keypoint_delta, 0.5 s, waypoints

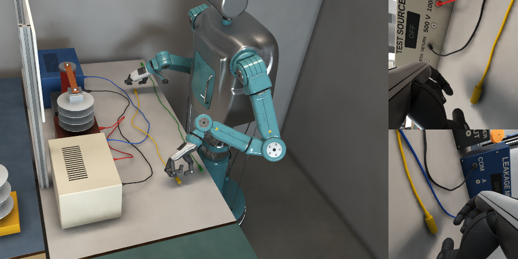R -152 1121 1780, -20 85 49, -93 0 -37, 17, tips 17 24 107, 17 69 108, 6 43 74. L 90 1119 1153, 20 85 -49, 93 -1 37, 17, tips 17 -25 106, 17 -69 107, 6 -44 74. Base. Camera 1158, 8 61 79, 99 -13 0

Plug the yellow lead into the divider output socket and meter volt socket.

R499538484508500501515501509t499500500i500500499m500500500 L487541512508498507520497502t500500501i500500500m500500500 B500500500
